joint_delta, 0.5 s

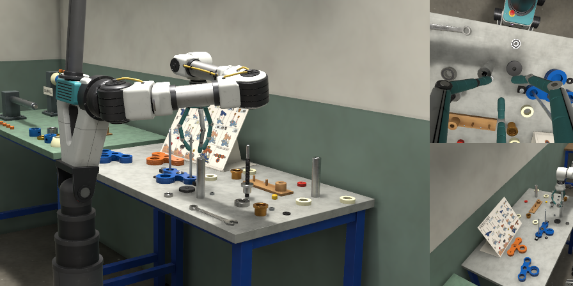R joints 102 41 -81 135 103 -95 25, 425 -73 166, 0 1 -100, 34 94 1, 45, tips 0 -28 199, 25 14 199, -26 15 199. Torso joints 284. Base. Camera -831 -1868 644, 58 79 -21, 80 -59 1

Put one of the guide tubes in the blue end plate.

R498564510536512491474499t500500500i500499500m501499500
